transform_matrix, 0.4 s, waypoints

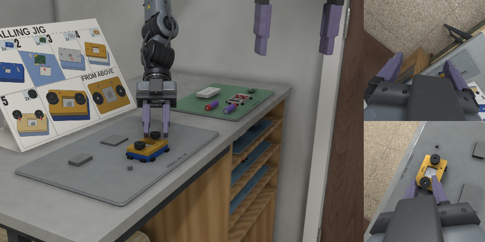R 270 -310 49, 62 36 -70, 50 -86 0, 34. L 386 17 285, 0 -2 -100, 60 -80 1, 94. Camera 1027 178 382, -83 -46 -32, -49 87 0
right matrix: 0.603 0.502 0.619 0.270 0.353 -0.865 0.357 -0.310 0.715 0.003 -0.699 0.049; gripper: 0.034
left matrix: 0.798 0.602 -0.004 0.386 0.602 -0.798 -0.021 0.017 -0.016 0.015 -1.000 0.285; gripper: 0.094

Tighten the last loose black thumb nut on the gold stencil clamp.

right matrix: 0.367 0.897 0.247 0.275 0.761 -0.442 0.475 -0.311 0.536 0.014 -0.844 0.052
left matrix: 0.798 0.602 -0.004 0.387 0.602 -0.798 -0.022 0.017 -0.016 0.015 -1.000 0.285
